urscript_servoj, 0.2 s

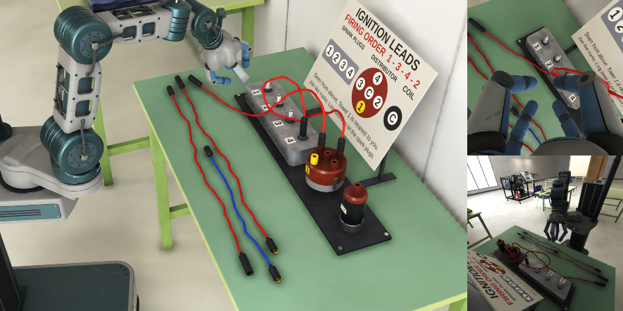R joints 33 -64 8 101 -9 39 100, 596 199 244, 39 38 -84, 52 -84 -14, 44, tips 0 -31 158, 31 0 158, 0 32 158, -31 0 157. Torso joints 533. Base. Camera 477 -1246 1204, 6 75 -65, 100 -8 0
servoj([0.5779, -1.1181, 0.1311, 1.7572, -0.1628, 0.6889, 1.7423])
rq_move(185)
set_thumb([0.000, -0.031, 0.158])
set_index([0.031, 0.000, 0.158])
set_middle([0.000, 0.032, 0.158])
set_ring([-0.031, 0.000, 0.157])
set_torso([0.533])
set_base([0.000, 0.000, 0.0000])

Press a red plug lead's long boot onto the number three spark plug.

servoj([0.3790, -1.0479, 0.2483, 1.5485, -0.1413, 0.9618, 1.6797])
set_middle([0.000, 0.031, 0.158])
set_base([0.000, 0.000, -0.0004])
